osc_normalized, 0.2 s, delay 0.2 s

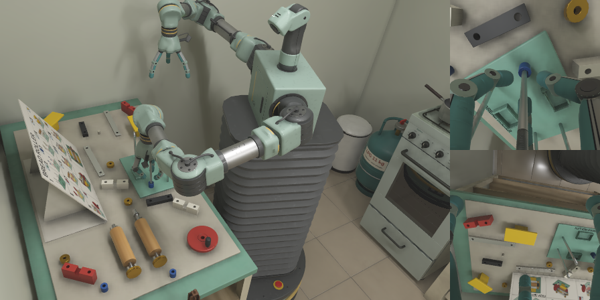R 399 -299 1099, 0 0 -100, 0 100 0, 142, tips 0 -82 147, 71 41 147, -71 41 147. L 486 95 902, 0 3 -100, 94 35 1, 32, tips 0 24 146, 21 -12 146, -20 -12 146. Base. Camera 480 1108 1847, -19 -75 -63, -98 17 9

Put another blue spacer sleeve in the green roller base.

[0.000, 0.000, 0.000, 0.000, 0.000, 0.000, -1.00, 0.000, 0.000, 0.000, 0.000, 0.000, 0.000, 0.000, 0.000, 0.000, 0.000, 0.017, 0.233, 0.000, 0.000, 0.000, 0.56, 0.000, 0.000, 0.000, 0.000, 0.000, 0.000, 0.000, 0.000, 0.000, 0.000, 0.000, 0.000]
